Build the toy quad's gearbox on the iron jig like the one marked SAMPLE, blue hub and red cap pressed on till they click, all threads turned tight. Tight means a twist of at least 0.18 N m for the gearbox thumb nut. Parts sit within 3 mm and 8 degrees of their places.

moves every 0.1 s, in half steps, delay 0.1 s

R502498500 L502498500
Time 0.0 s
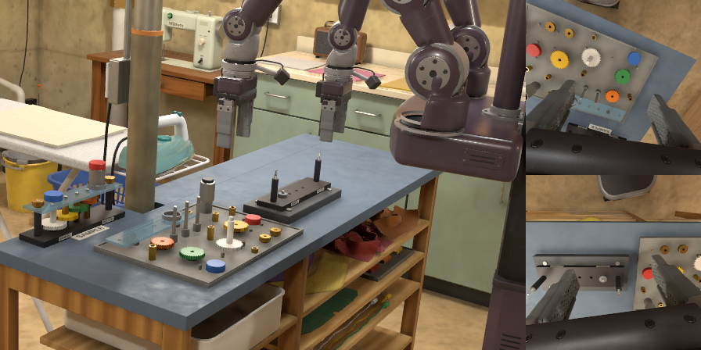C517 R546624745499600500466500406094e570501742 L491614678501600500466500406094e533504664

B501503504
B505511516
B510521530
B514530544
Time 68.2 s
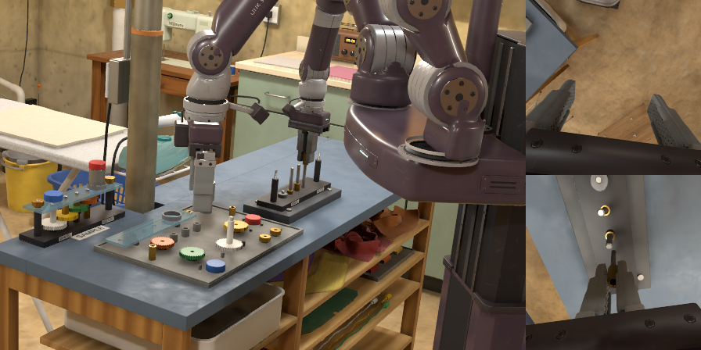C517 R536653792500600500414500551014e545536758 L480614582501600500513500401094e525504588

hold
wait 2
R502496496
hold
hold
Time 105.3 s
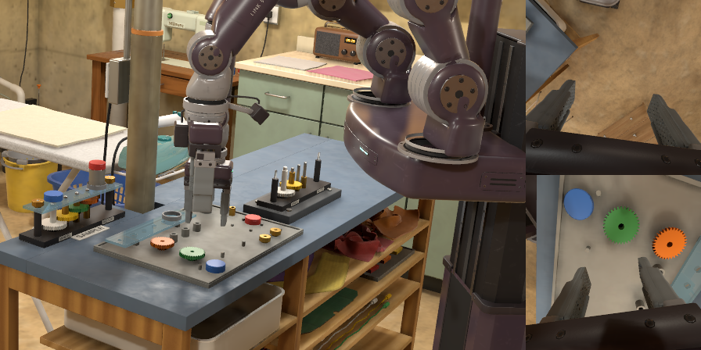C517 R477661682500600500400500506063e491535683 L480614582501600500513500401094e525504589

R483506461498494500500
R491502479498496500500
R496500494
hold
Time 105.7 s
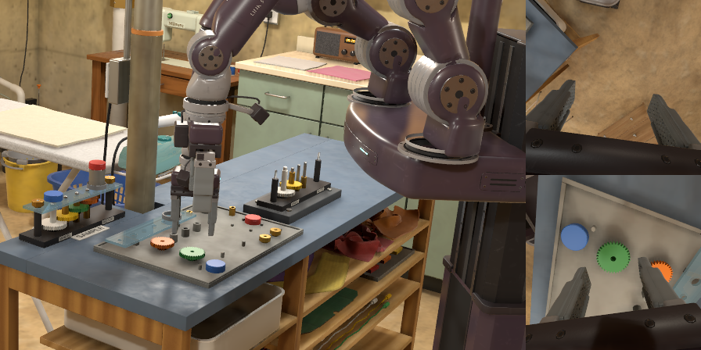C517 R472662673500600500400500502063e491538676 L480614582501600500513500401094e525504589

hold
hold
hold
hold
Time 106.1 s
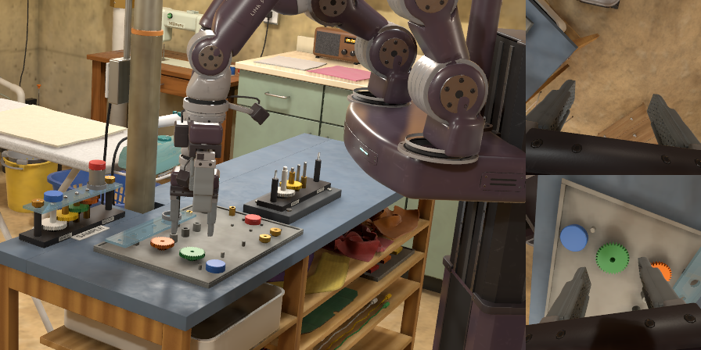C517 R472662673500600500400500501063e491538676 L480614582501600500513500401094e525504589

R502500502
hold
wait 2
R504516500
R506536500
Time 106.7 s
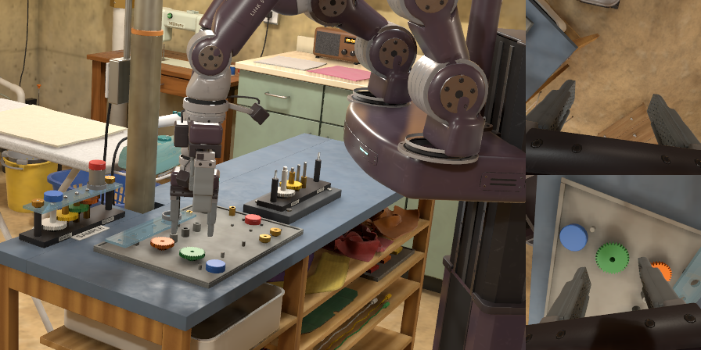C517 R472662673500600500400500501063e491538676 L480614582501600500513500401094e525504589

R504544500
R502542502
R502534502
R502522500
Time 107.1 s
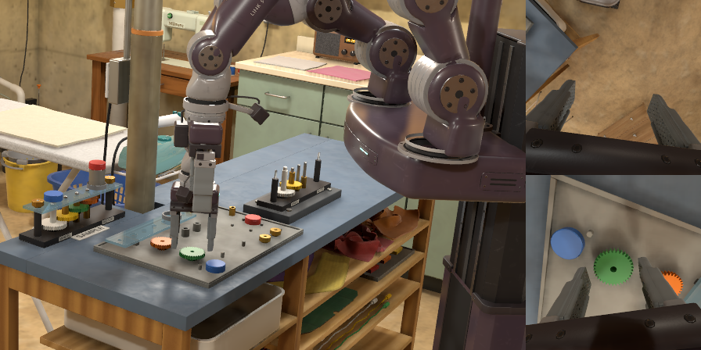C517 R473672673500600500400500501063e489546676 L480614582501600500513500401094e525504589

hold
R502500500
hold
R502500500500500500460
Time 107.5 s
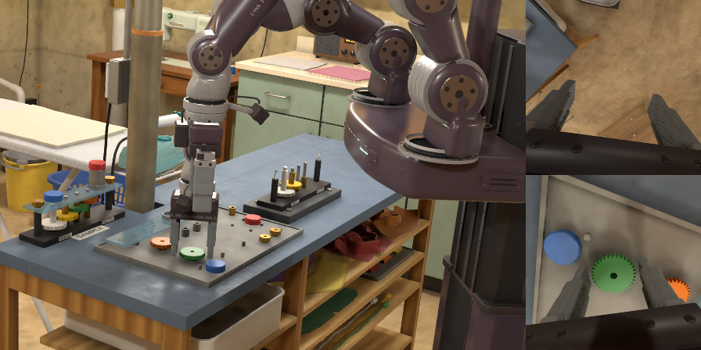C517 R473675673500600500400500501063e488549676 L480614582501600500513500401094e525504589

R502498500500500500460
R502498500500500500460
R502498500500500502490
R502498500500500502490
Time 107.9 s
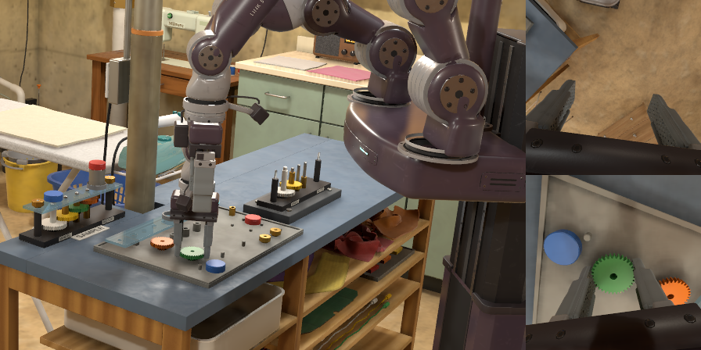C517 R473675673500600500400500501049e488549676 L480614582501600500513500401094e525504589

R502498500500500500490
hold
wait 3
R502476500
R504454504
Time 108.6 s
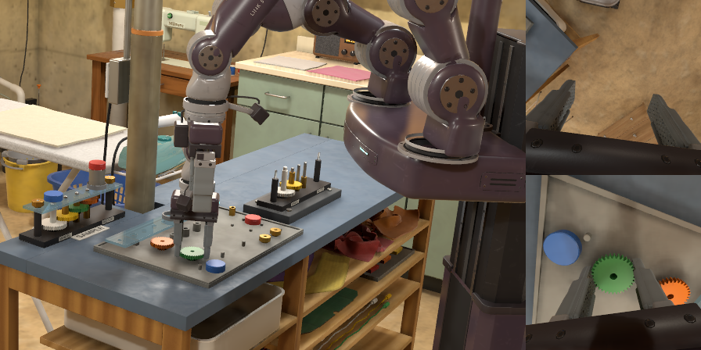C517 R473675673500600500400500501049e488549676 L480614582501600500513500401094e525504589

R513442523500504500500
R525440546500510498500
R538454567500512498500
R545470583502510498500
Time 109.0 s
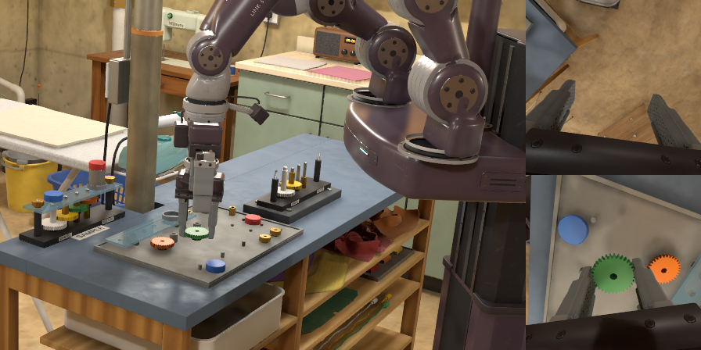C517 R475663678499600500400499505049e491538680 L480614582501600500513500401094e525504589

R548478589502512498500
R548478589500512500500
R548478589500512500500
R546478589502512498500
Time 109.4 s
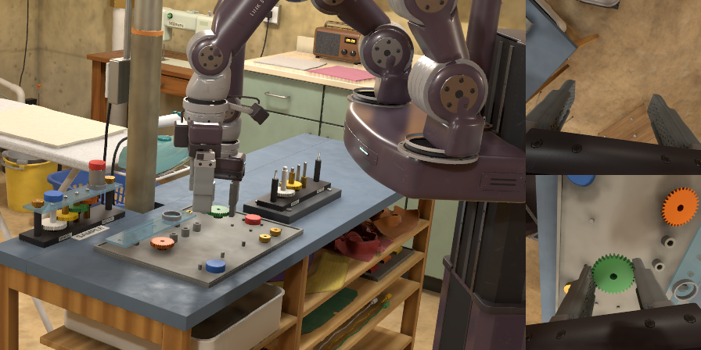C517 R485658697499600500401499513049e494531696 L480614582501600500513500401094e525504588

R546476589502510498500
R546476589502512500500
R544476589502512500500
R544476589500512498500
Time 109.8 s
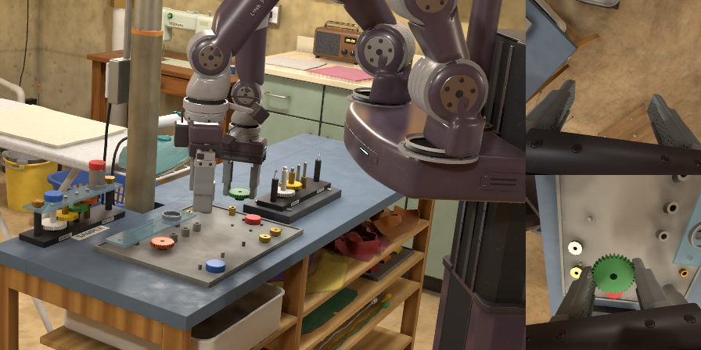C517 R496653717499600500402499522049e504527714 L480614582501600500513500401094e525504588

R544476591500512498500
R542478589502510498500
R537480577502510498500
R528480562502508500500
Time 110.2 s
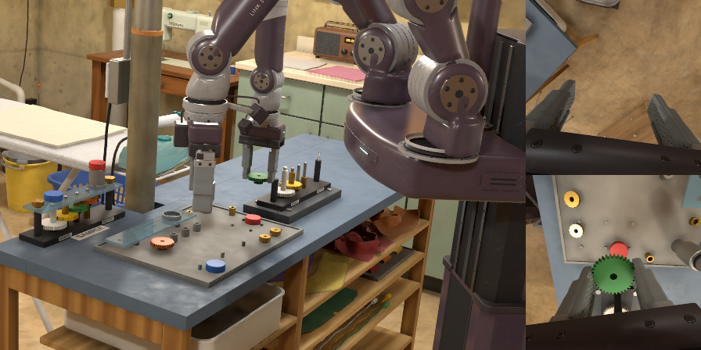C517 R506649736499600500405499530049e513523731 L480614582501600500513500401094e525504588

R525482554500506500500
R528484556500508500500
R532484562500508500500
R536482568498508500500
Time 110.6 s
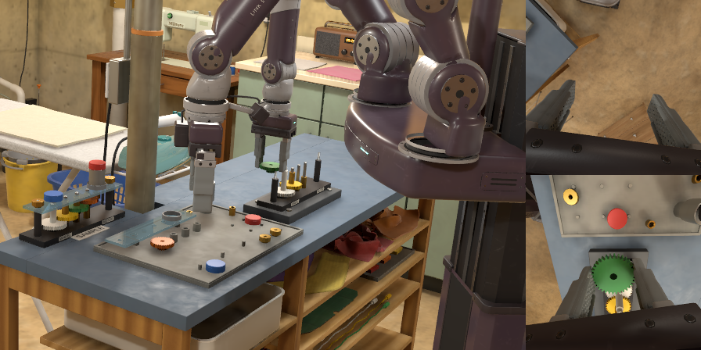C517 R513646749500600501407499536049e520520740 L480614582501600500513500401094e525504588

R541480579500510500500
R547480583500512500500
R548480587500512500500
R548484587502510500500
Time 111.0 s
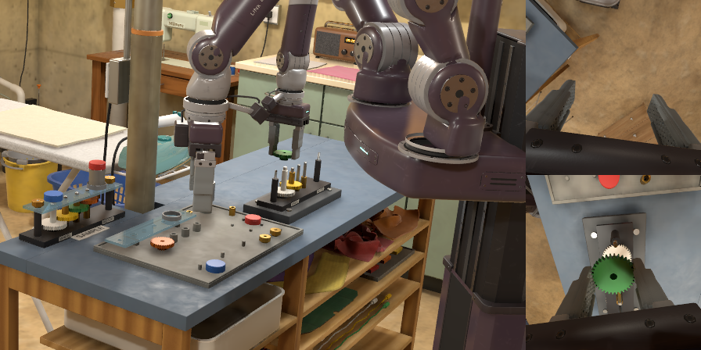C517 R522642766499600500410500543049e532518747 L480614582501600500513500401094e525504588

R543502577502510498500
R536524560502510498500
R522534537502508500500
R509536515502504500500
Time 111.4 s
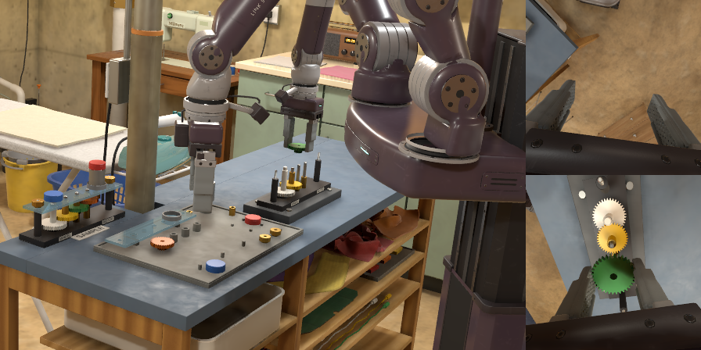C517 R531643783500600500413500550049e540523755 L480614582501600500513500401094e525504588

R504522502
hold
hold
hold
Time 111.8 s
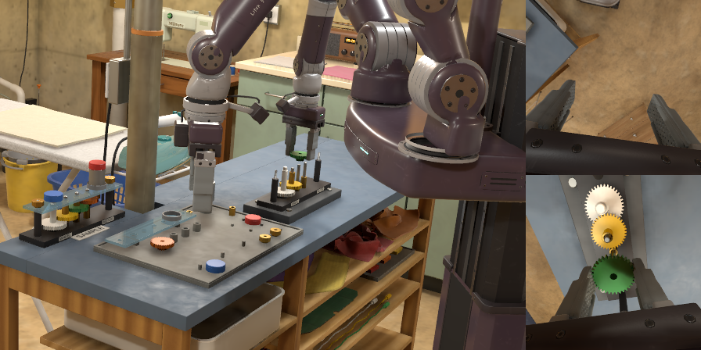C517 R532648785500600500414500551049e541527757 L480614582501600500513500401094e525504588

hold
hold
R500500498
R500502496
R500502496
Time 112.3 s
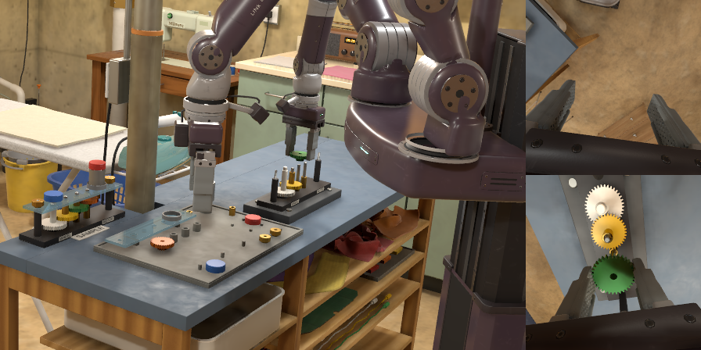C517 R532648785500600500414500551049e541528757 L480614582501600500513500401094e525504588

R500504498
R500506498
R502506498
R502506498
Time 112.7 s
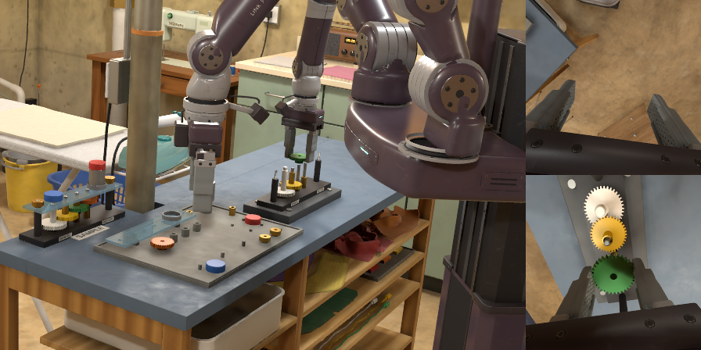C517 R531650785500600500414500551049e540529758 L480614582501600500513500401094e525504588

R502506498
R502506498
R502508498
R502506498
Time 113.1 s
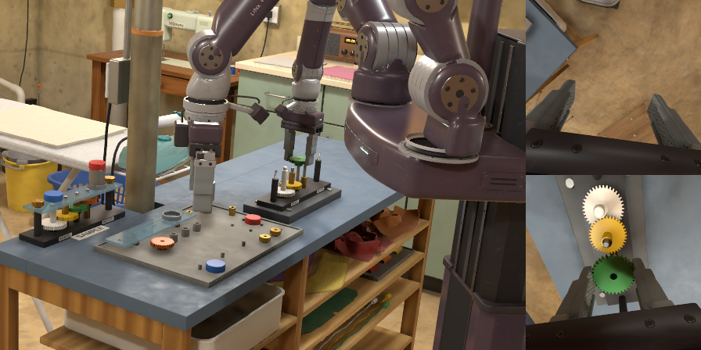C517 R531652785500600500414500551049e540530758 L480614582501600500513500401094e525504588

hold
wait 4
R502496496
hold
hold
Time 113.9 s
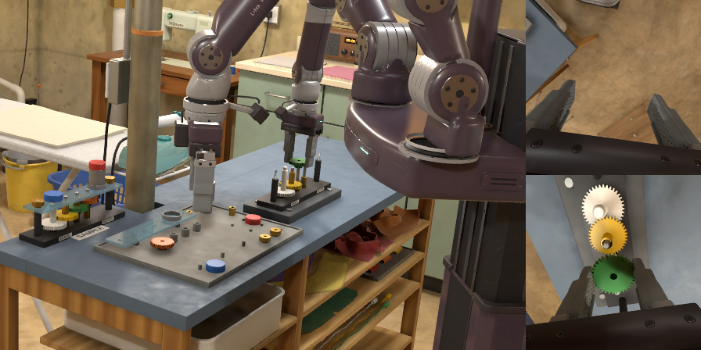C517 R531653785500600500414499551049e540531758 L480614582501600500513500401094e525504588

hold
hold
hold
R502508498
R502520498
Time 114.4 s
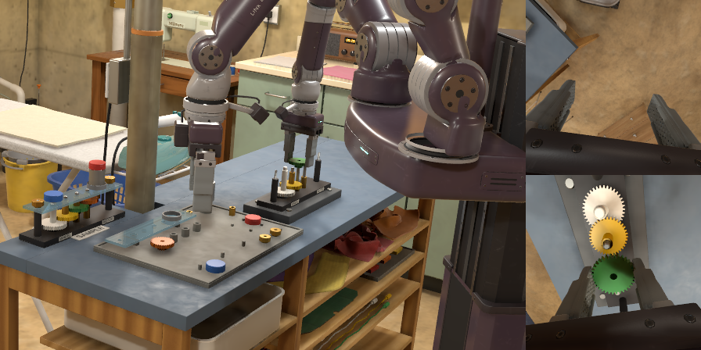C517 R531653785500600500414499551049e540531758 L480614582501600500513500401094e525504588

R502526500
R502530500
R502528498
R502524498
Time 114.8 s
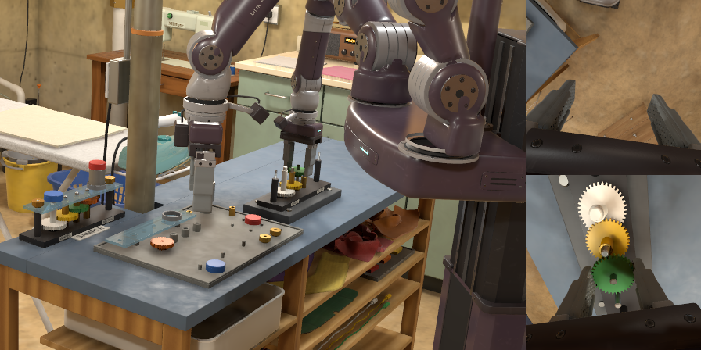C517 R531660785500600500414500551049e539536760 L480614582501600500513500401094e525504588

R502516496
R502510498
hold
hold
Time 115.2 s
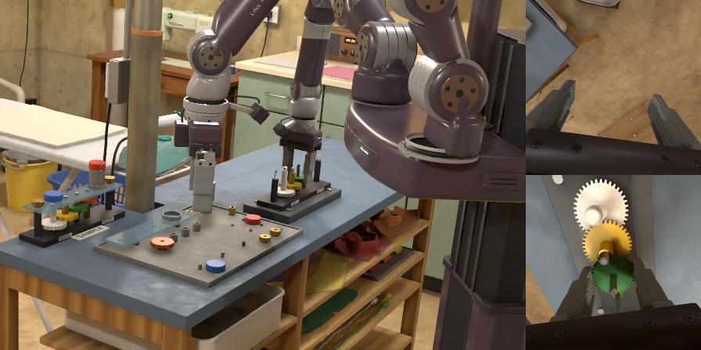C517 R531663785500600500414500551049e539540761 L480614582501600500513500401094e525504588

hold
R502498498500500500514
hold
hold
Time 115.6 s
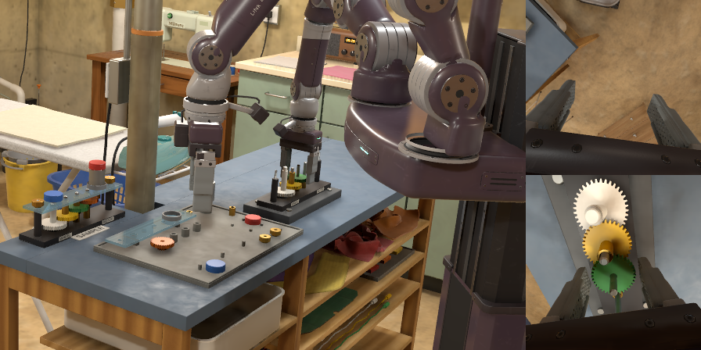C517 R531663785500600500414500551063e539540762 L480614582501600500513500401094e525504588

hold
R502486498
R502466498
R500442496
R498422494
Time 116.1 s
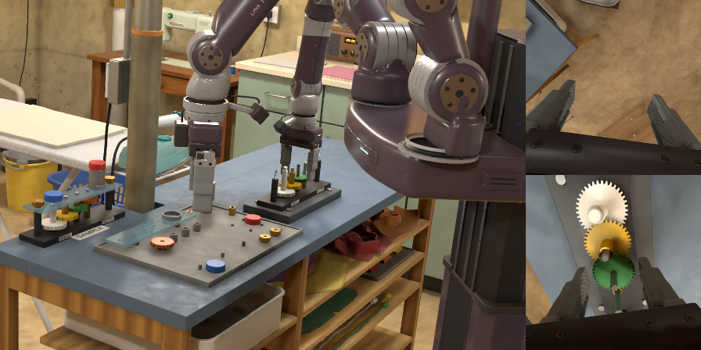C517 R531660785500600501414499551063e539537761 L480614583501600500513500401094e525504588

R483426481498500498460
R457450457
R436472440
R428490431
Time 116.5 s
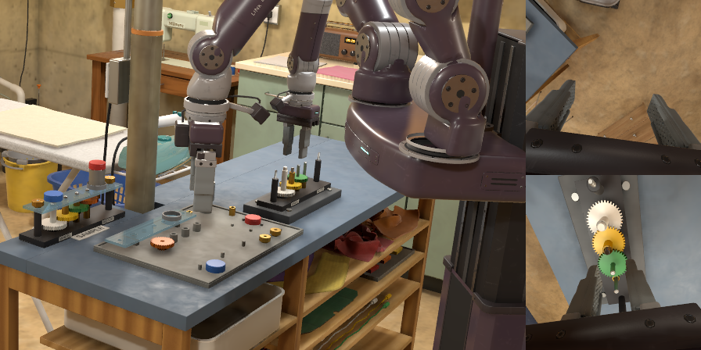C517 R526646780500600500414500551023e536525754 L480614582501600500513500401094e525504588

R426498429
R426500429
R426500429
R428500429500500502500
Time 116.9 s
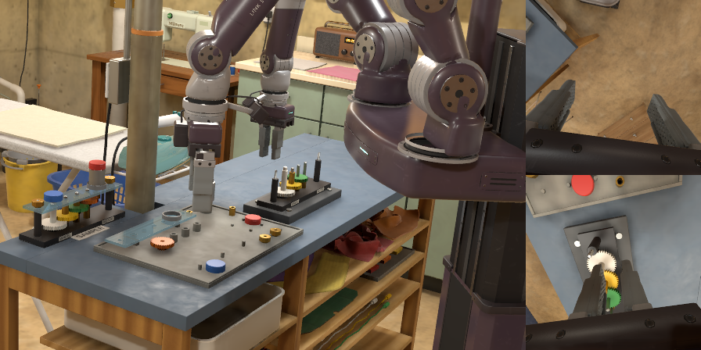C517 R510645765501600500414501551023e523522745 L480614582501600500513500401094e525504588

R430510429
R432528433
R447548450
R474566472
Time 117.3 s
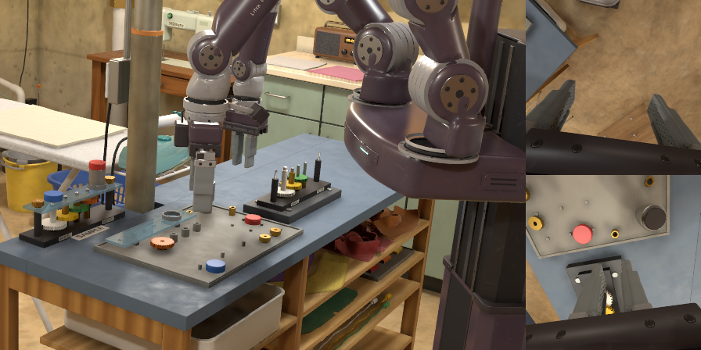C517 R494648750501600501414500551023e510525735 L480614582501600500513500401094e525504589

R491566487
R500552496
R502530498
R502510496
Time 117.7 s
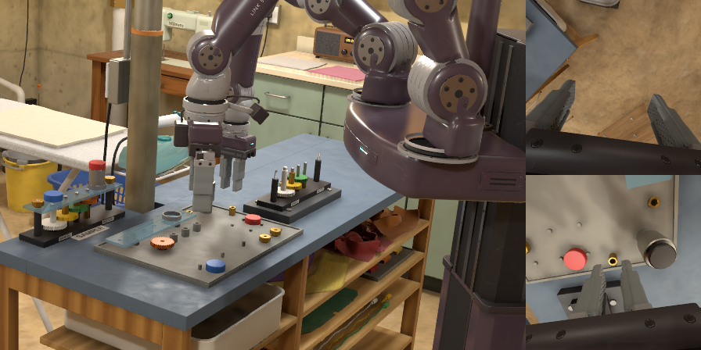C517 R490662747501600500414501551023e504537735 L480614582501600500513500401094e525504589

hold
hold
hold
R508516505500500500497
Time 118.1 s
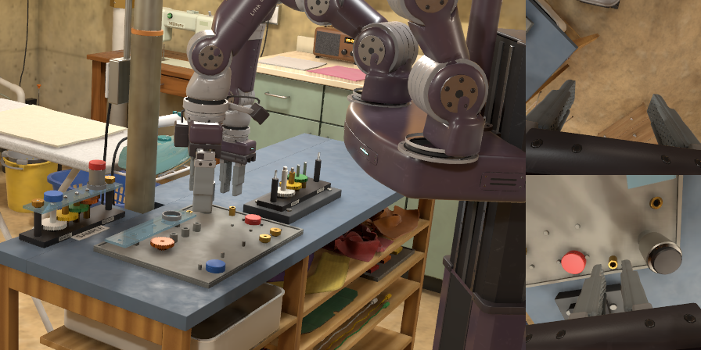C517 R490663746500600500414500551023e504538735 L480614582501600500513500401094e525504588

R511534509
R510544505
R504544500
R502534498
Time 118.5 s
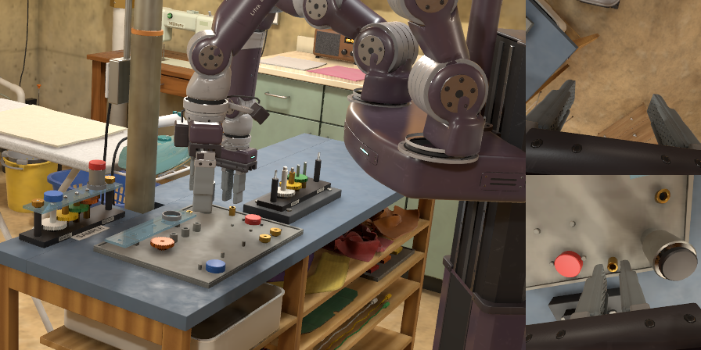C517 R491670748500600500414501551020e503545737 L480614582501600500513500401094e525504588

R502522498
hold
R504500498
hold
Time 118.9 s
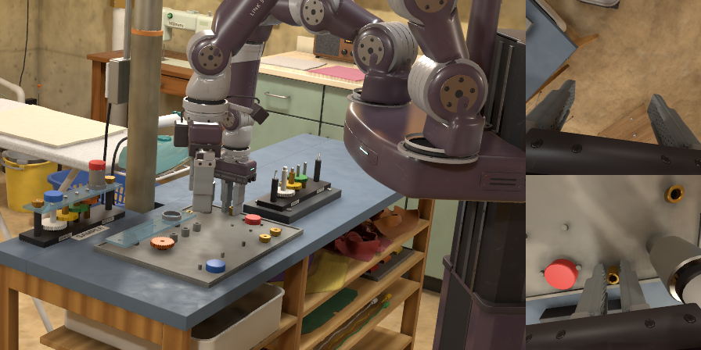C517 R491676748500600500414500551020e502550738 L480614582501600500513500401094e525504588

R502498500500500500480
hold
hold
hold
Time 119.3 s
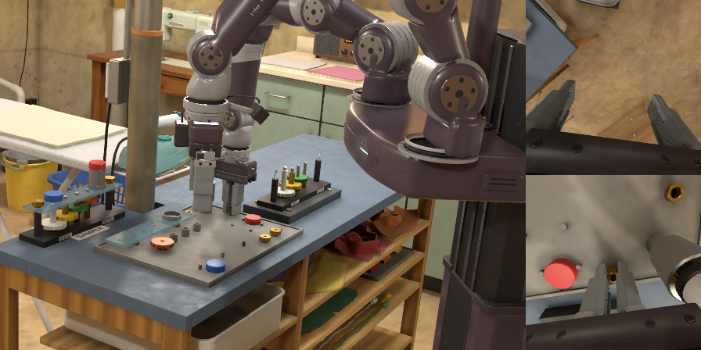C517 R491676748500600500414501551014e503550738 L480614582501600500513500401094e525504589

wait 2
R502474498
R502448498
R502424498
R506408502500500500500
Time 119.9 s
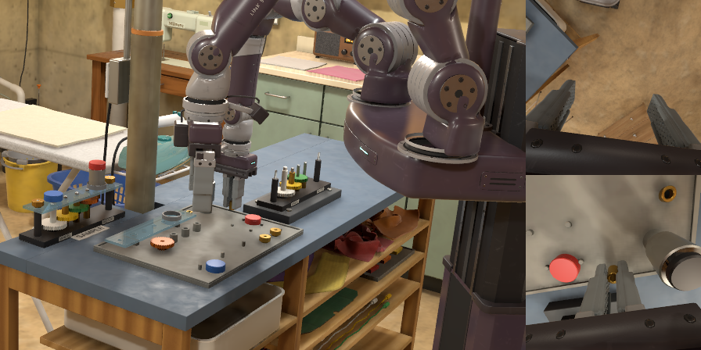C517 R491670748500600500414500551014e503545738 L480614583501600500513500401094e525504589

R523408518
R544418537
R563442554
R574466567
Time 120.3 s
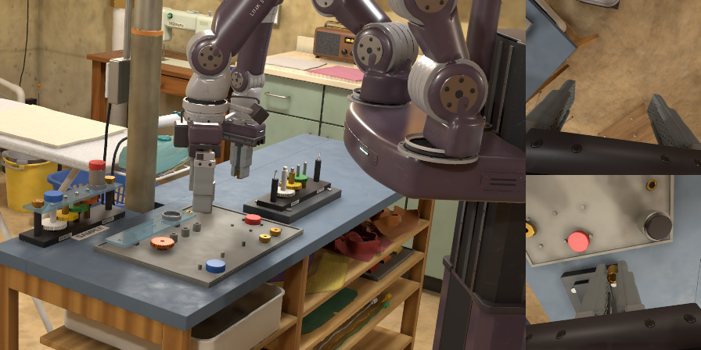C517 R496651752499600500414499551014e512527737 L480614582501600500513500401094e525504589

R580480571
R581484573
R582486571
R582488569
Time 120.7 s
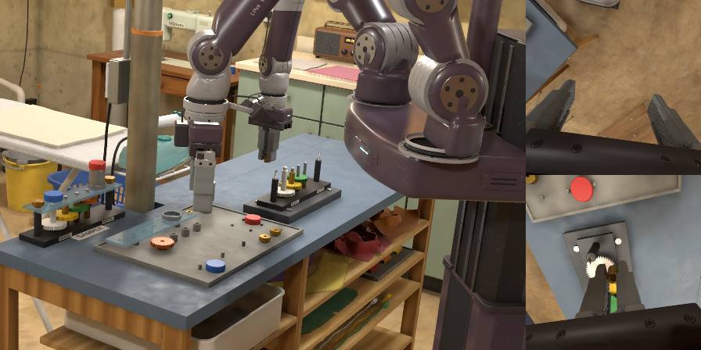C517 R512646768500600500414500551014e526523747 L480614583501600500513500401094e525504588

R576490567502502500500
R568494559
R546510539
R523522520
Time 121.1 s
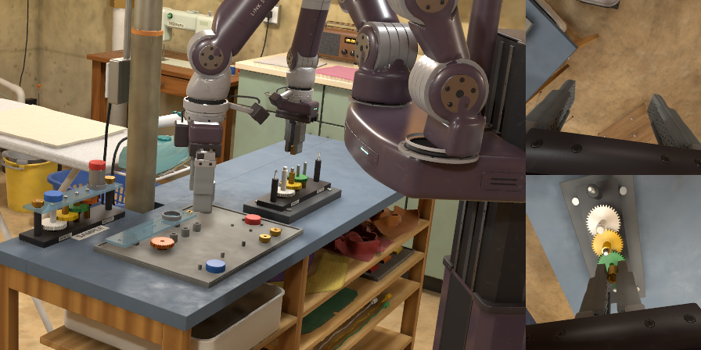C517 R529644782499600500415499552014e539524754 L480614582501600500513500401094e525504588

R510518505
hold
R502498498
hold
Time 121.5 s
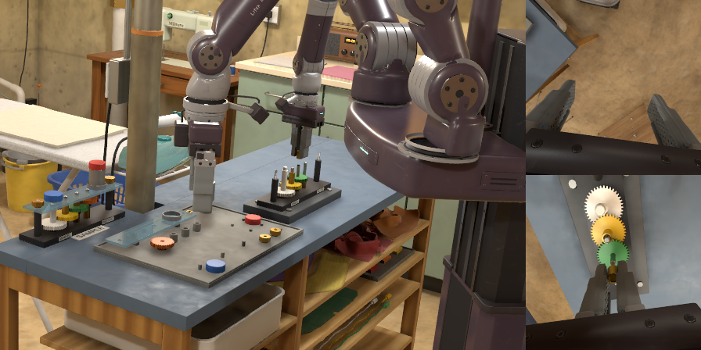C517 R531648785500600501414500552014e541527756 L480614582501600500513500401094e525504588

R502498498
R502500498
R500502496
R500506496
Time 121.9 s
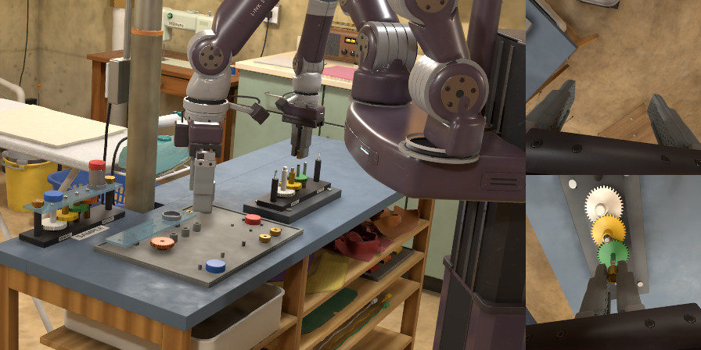C517 R531648785500600501414500552014e541527756 L480614582501600500513500401094e525504588

R502508496
R502506498
R502506500
R502508498
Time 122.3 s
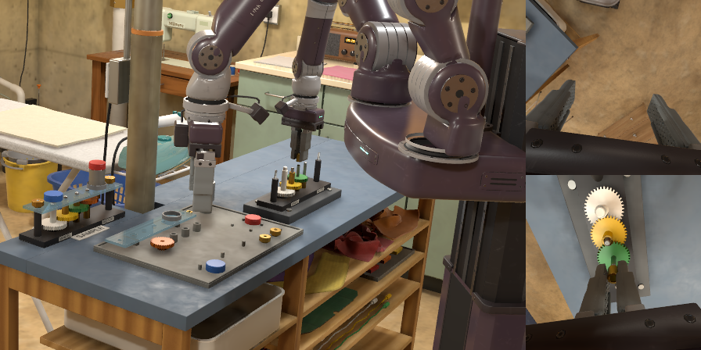C517 R531650785500600500415500552014e540529757 L480614582501600500513500401094e525504588

R502508498
R502506498
R502506498
R502508498
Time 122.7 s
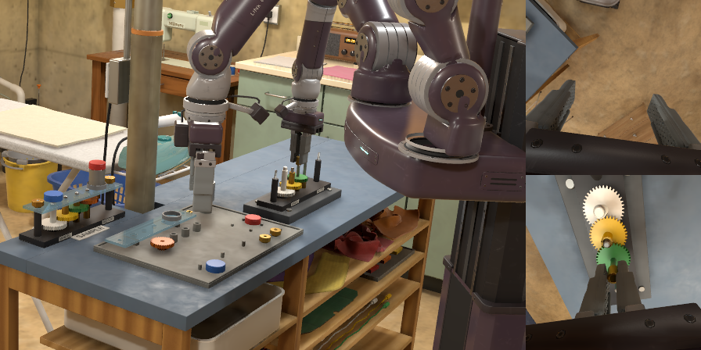C517 R531652785500600500415500552014e540530758 L480614582501600500513500401094e525504588

R502506498
R502502498
hold
hold
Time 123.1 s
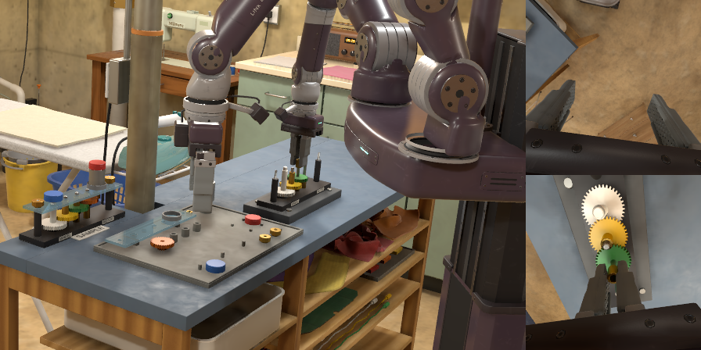C517 R531653785500600501415500552014e540532758 L480614582501600500513500401094e525504588

R502508498
R502516500
R504520500
R504520500
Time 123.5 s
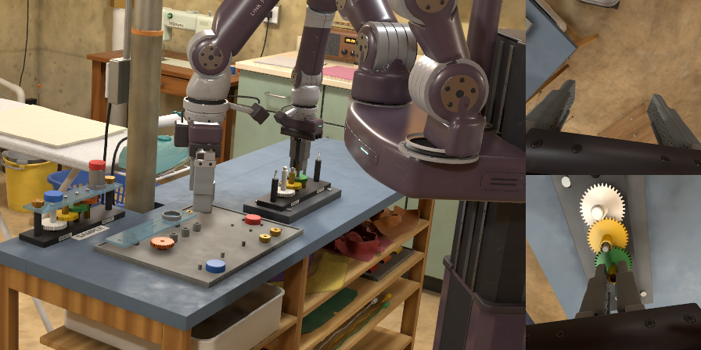C517 R531656785500600500415500552014e540534759 L480614582501600500513500401094e525504588

R502516498
R502508500
R502504498
hold
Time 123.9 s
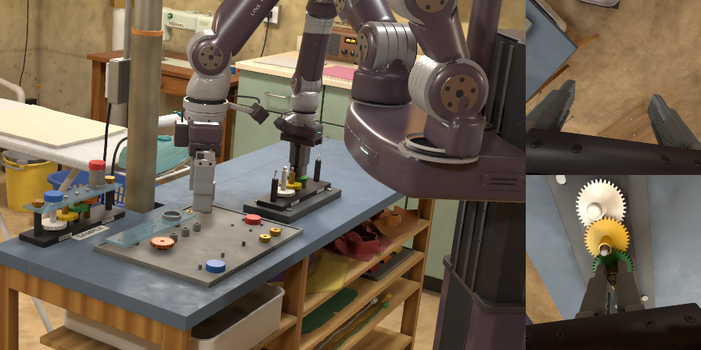C517 R531659785500600500415500552014e540537760 L480614582501600500513500401094e525504588

hold
hold
R502500498500500500510
hold
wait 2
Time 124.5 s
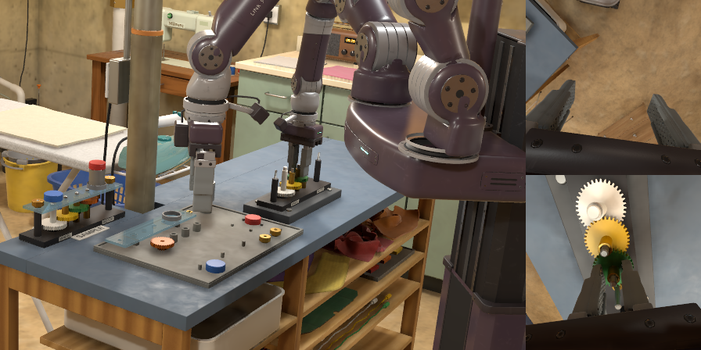C517 R531660785500600501414500552024e539538760 L480614582501600500513500401094e525504588

R502484496
R502460496498500500500
R497438492498496500536
R487424479500488500500
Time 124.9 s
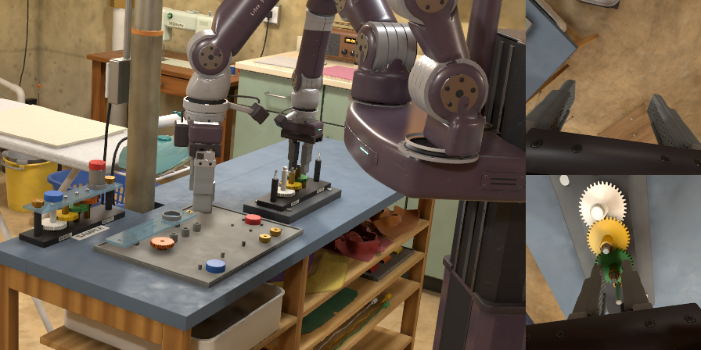C517 R531656785500600500414500552024e540534759 L480614582501600500513500401094e525504588

R471436458500482500500
R452468433498478500500
R439494418498476500500
R435508414500474500500e436492468 Le502500500
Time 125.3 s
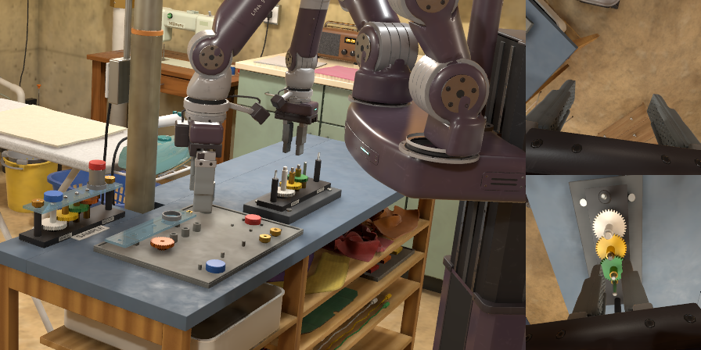C517 R525644776500600500409500541024e535522751 L480614582501600500513500401094e525504588

R436512412500474500500
R436514412498474502500
R436514410498474502500
R438512410500474502500
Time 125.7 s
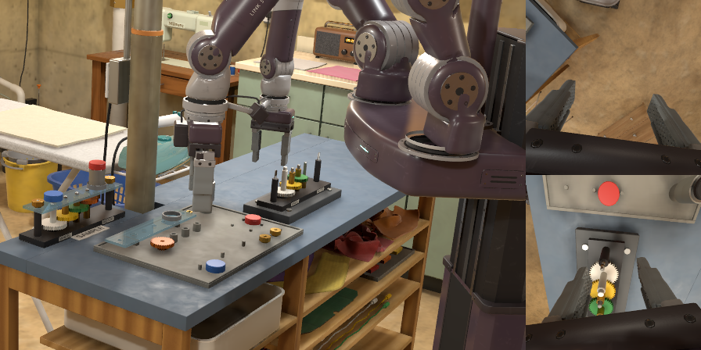C517 R510647757501600500403500522060e521522742 L480614583501600500513500401094e525504589

R438512412500474502500
R436514412500476500500
R436514412500476500500
R436514412498474502500
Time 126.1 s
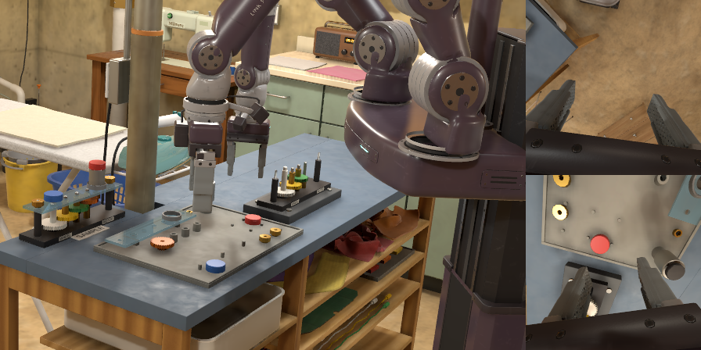C517 R495650738501600501400501504060e507524729 L480614582501600500513500401094e525504589

R438514410498474502500
R436514412500474502500
R436514412500474502500
R434514412498474502500
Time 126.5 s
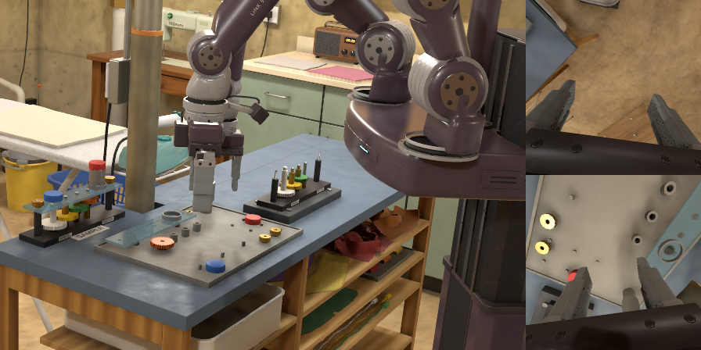C517 R481653718501600501401501484060e496528712 L480614582501600500513500401094e525504589

R434514412498474502500
R436514412498476502500
R437514414498476502500
R443514420498478502500
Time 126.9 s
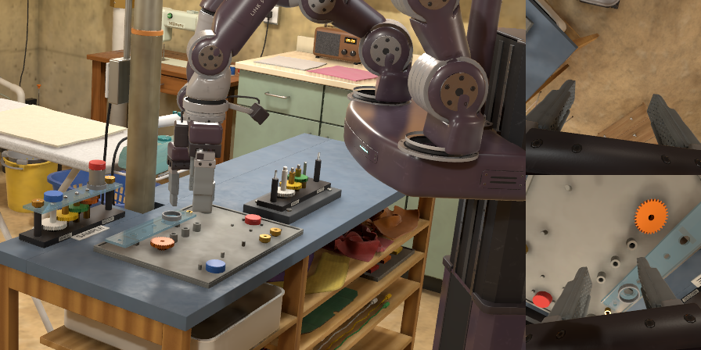C517 R466657699501600501406501466060e490534696 L480614582501600500513500401094e526504589

R454516437498480502500
R471522460498486502500
R485520479500492502500
R495508492
